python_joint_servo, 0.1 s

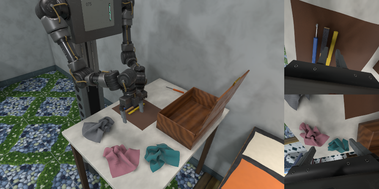R joints 25 -5 -8 88 -14 -102 23, 589 -160 194, 21 0 -98, 0 100 0, 110. L joints 6 -4 -24 86 -22 -94 -43, 406 74 39, 0 1 -100, 100 1 0, 25. Torso joints 946. Base. Camera 1098 -664 822, -55 61 -57, 72 69 4
right.servo_j([0.440, -0.083, -0.144, 1.535, -0.246, -1.779, 0.398])
right.gripper.move(0.110)
left.servo_j([0.105, -0.064, -0.414, 1.509, -0.386, -1.636, -0.755])
left.gripper.move(0.025)
torso.move(0.946)
base.move(0.000, 0.000, 0.000)

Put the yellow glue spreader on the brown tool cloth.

right.servo_j([0.440, -0.083, -0.144, 1.536, -0.246, -1.780, 0.398])
left.servo_j([0.088, -0.064, -0.421, 1.528, -0.386, -1.638, -0.748])
left.gripper.move(0.053)
base.move(0.000, 0.000, 0.001)
